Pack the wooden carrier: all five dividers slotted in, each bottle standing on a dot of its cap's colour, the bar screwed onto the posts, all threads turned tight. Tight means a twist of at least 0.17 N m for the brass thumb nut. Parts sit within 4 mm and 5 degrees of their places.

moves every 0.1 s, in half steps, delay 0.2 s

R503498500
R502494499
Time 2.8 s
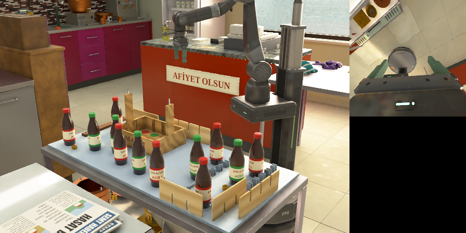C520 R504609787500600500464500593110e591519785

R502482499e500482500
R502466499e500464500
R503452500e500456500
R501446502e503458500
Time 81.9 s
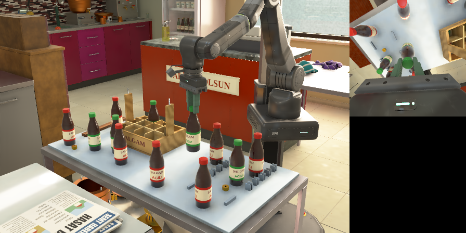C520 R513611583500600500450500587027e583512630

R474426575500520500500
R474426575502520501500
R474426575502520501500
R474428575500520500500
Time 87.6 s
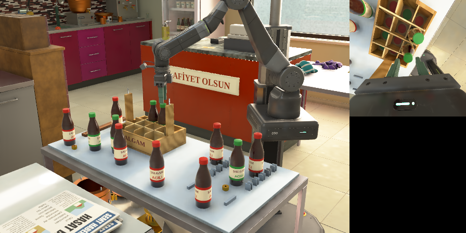C520 R483626661500600500520500598042e560517659

R522444427500492500500
R527464410500490500500
R528482401500488500500
R529494400500488500500
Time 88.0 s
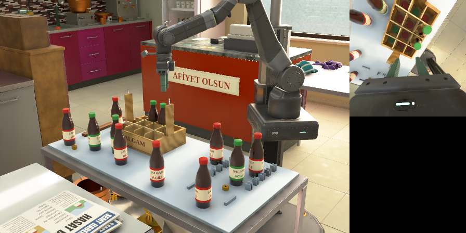C520 R487611649500600500514500599042e569511656

R531502398500488500500
R531506398500488500500
R529508400498488499500
R529508400498488499500
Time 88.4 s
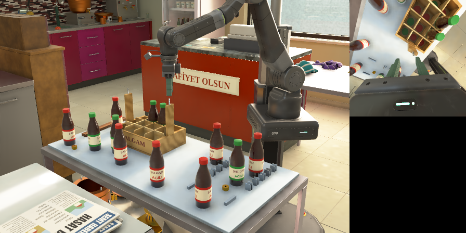C520 R493610626500600501505499600042e573510648

R529506400500488500500
R531506401499488502500
R531508401497488500500
R529506400498488499500
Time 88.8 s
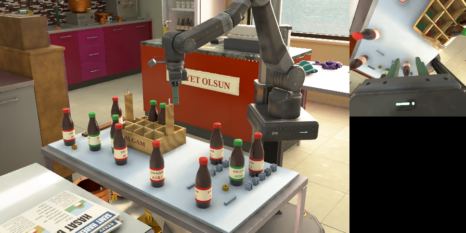C520 R499612604500600501496499600042e575512639

R529506400500488500500
R529508400500488500500
R530506403500488500500
R530506403497488500500
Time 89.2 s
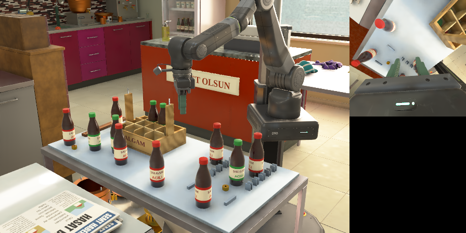C520 R505614582500600501487499599042e576516628

R529506400497488500500
R529506400500488500500
R530508403500488500500
R530508403497488500500
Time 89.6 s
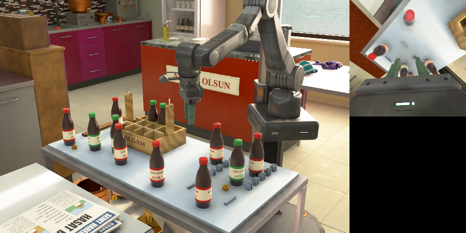C520 R511616559500600500478500597042e577522616

R530508403497488500500
R529512407500488500500
R523528422500490500500
R517542443498494499500
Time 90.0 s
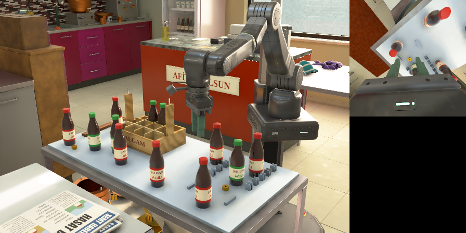C520 R517618537500600500469500595042e579531604

R511544468497496500500
R505536486499498502500
R504518498
R502504501
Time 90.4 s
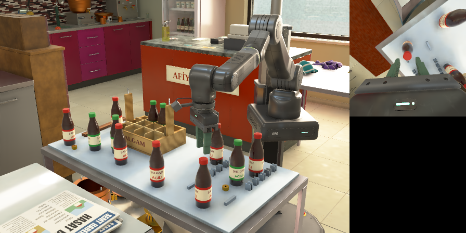C520 R520627526500600500464500593042e579541594

hold
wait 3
R502498504
R504496505
R502496504
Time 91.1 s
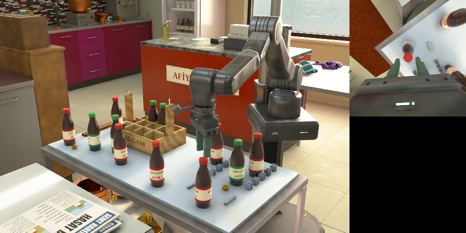C520 R520629526500600500464500593042e578543593

hold
hold
R502510504
R503520502
R502528501
